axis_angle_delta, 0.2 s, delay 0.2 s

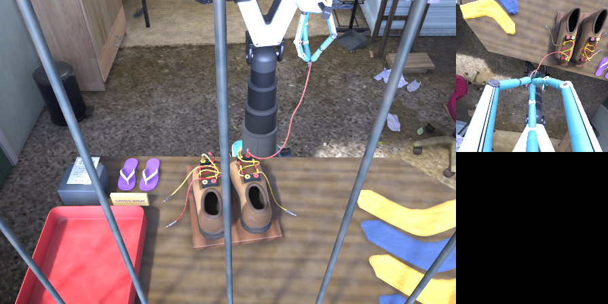R 406 29 1229, -2 7 -100, -44 -90 -5, 1, tips 0 -9 199, 4 4 199, -6 4 198. Base. Camera 1298 -304 1835, -69 8 -72, 14 99 -2

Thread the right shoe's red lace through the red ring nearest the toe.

position: -0.9 -3.1 -11.3; rotation: 0.36 0.25 -0.90 18.1; gripper: 0.0; thumb: 0.0 0.7 -0.3; index: -0.7 -0.6 -0.3; middle: 0.7 -0.5 -0.3
base: 0.0 0.0 0.0
